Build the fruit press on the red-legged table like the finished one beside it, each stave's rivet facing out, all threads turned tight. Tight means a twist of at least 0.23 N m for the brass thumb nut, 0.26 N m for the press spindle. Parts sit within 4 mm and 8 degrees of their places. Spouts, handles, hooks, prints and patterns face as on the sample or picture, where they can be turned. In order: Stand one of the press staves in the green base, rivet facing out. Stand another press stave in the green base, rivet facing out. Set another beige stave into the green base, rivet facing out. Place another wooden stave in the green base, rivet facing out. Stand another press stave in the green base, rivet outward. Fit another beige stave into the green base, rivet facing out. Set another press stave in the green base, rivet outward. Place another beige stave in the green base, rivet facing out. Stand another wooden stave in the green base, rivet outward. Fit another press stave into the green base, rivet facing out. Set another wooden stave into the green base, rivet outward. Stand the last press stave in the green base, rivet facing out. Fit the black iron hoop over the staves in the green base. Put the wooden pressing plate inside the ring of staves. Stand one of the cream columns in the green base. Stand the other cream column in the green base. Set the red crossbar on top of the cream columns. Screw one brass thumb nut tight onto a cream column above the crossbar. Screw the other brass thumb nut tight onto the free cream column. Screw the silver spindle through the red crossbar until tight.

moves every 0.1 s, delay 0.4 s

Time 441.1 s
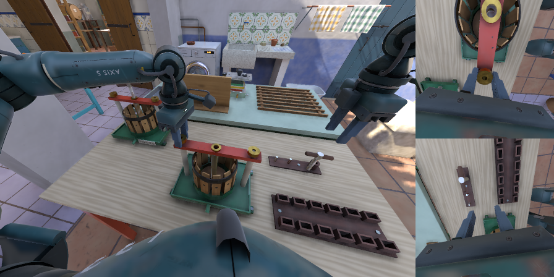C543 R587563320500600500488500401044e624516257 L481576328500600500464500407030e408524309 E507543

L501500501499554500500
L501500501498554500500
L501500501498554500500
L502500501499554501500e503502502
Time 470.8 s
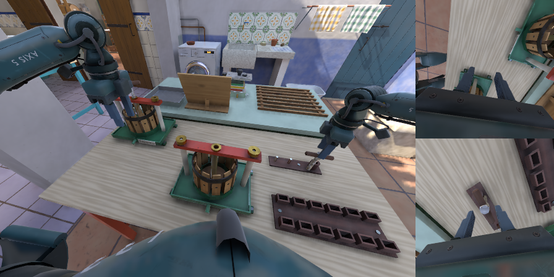C543 R608600337500600500449500414047e623529266 L437563339500600500515500599045e384530291 E507543

hold
R500500500
R500500500500500500460
R500500500500500500460
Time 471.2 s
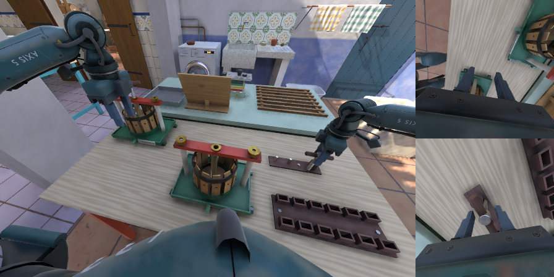C543 R608609336500600500450500414047e623531267 L437563339500600500515500599045e384530291 E507543

R500500500500500500460
R500500500500500500463
hold
hold
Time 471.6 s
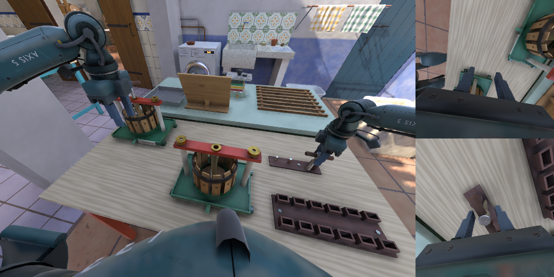C543 R608609336500600500450500414046e623531267 L437563339500600500515500599045e384530291 E507543

R500498500
R500486500
R500472501
R499457501
R498448500
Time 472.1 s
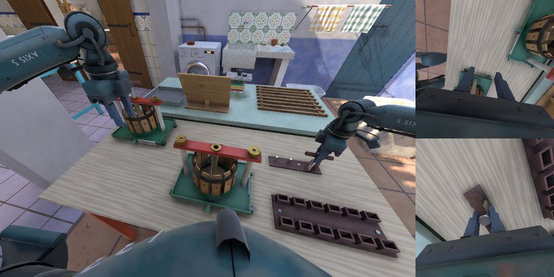C543 R608609336500600500450500414022e623531267 L437563339500600500515500599045e384530291 E507543

R491446501
R482451501
R472461501e491481506
R465470501e489482509
